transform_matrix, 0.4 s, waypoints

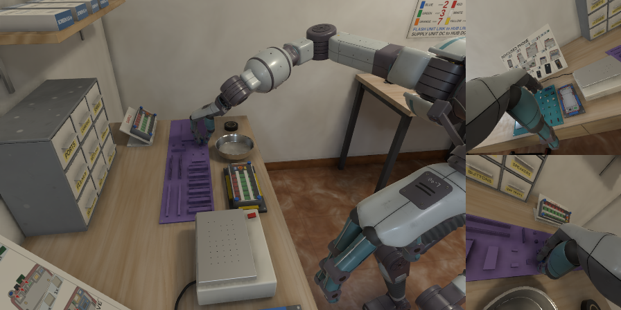R 730 -615 32, 5 -5 -100, 76 -65 7, 2, tips 21 45 153, 34 68 155, 9 68 155. L 665 189 271, 0 0 -100, -100 0 0, 119, tips 22 14 152, 30 -130 154, 6 -130 154. Base. Camera 925 360 621, -26 -79 -56, -95 31 0
right matrix: 0.652 0.756 0.053 0.730 0.758 -0.650 -0.050 -0.615 -0.003 0.073 -0.997 0.032; gripper: 0.002; thumb: 0.021 0.045 0.153; index: 0.034 0.068 0.155; middle: 0.009 0.068 0.155
left matrix: 0.000 -1.000 -0.001 0.665 -1.000 0.000 0.000 0.189 0.000 0.001 -1.000 0.271; gripper: 0.119; thumb: 0.022 0.014 0.152; index: 0.030 -0.130 0.154; middle: 0.006 -0.130 0.154
base: 0.000 0.000 0.000

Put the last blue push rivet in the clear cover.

right matrix: 0.639 0.768 0.049 0.729 0.769 -0.637 -0.042 -0.613 -0.001 0.064 -0.998 0.053; gripper: 0.000; thumb: 0.021 0.050 0.152; index: 0.033 0.067 0.155; middle: 0.009 0.065 0.154
